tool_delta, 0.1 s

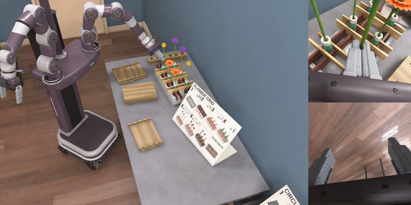R -745 1047 1032, -13 94 -33, 93 0 -38, 94. L 65 1245 1620, 69 50 -52, -60 0 -80, 5. Base. Camera 1442, 0 72 69, 100 0 0

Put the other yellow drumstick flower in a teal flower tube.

R500500500500500500500 L478500512500501500501 B500500500
